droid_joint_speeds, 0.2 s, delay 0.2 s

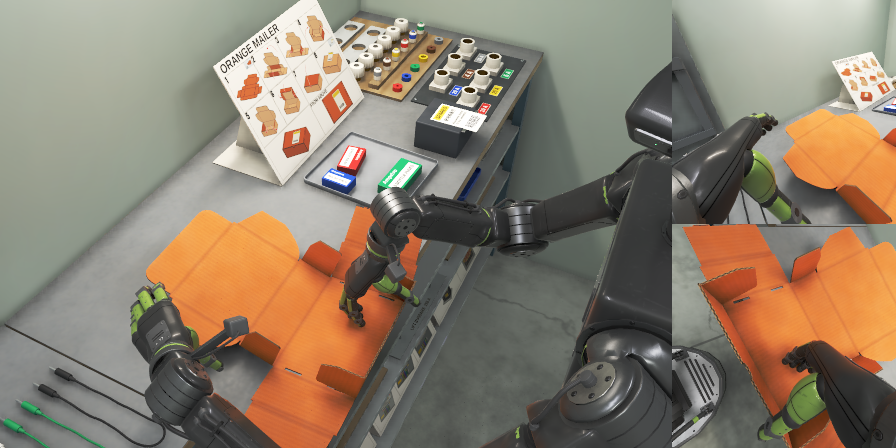R joints 38 13 -43 102 34 -109 22, 417 -55 857, -38 -20 -90, 79 43 -43, 93, tips 16 -14 122, 20 93 127, 4 96 125, -12 94 122, -27 95 107. L joints 41 30 -16 76 76 -58 -11, 634 202 970, 17 -57 -80, -88 28 -39, 96, tips 15 30 113, 21 -124 113, 4 -123 115, -12 -121 113, -28 -115 94. Torso joints 424. Base. Camera 119 696 1797, 34 -66 -67, -89 -46 0

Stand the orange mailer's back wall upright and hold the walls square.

[0.00, 0.00, 0.00, 0.00, 0.00, 0.00, 0.00, 0.02, 0.000, 0.000, 0.000, 0.000, 0.000, 0.000, 0.000, 0.000, 0.000, 0.000, 0.000, 0.000, 0.000, 0.000, 0.000, 0.10, -0.02, -0.05, -0.10, -0.15, -0.20, 0.73, 0.00, 0.000, 0.011, -0.008, 0.000, -0.010, -0.001, 0.000, -0.006, -0.002, -0.005, 0.004, 0.004, 0.000, 0.000, 0.000, 0.000, 0.000, 0.000, 0.00]
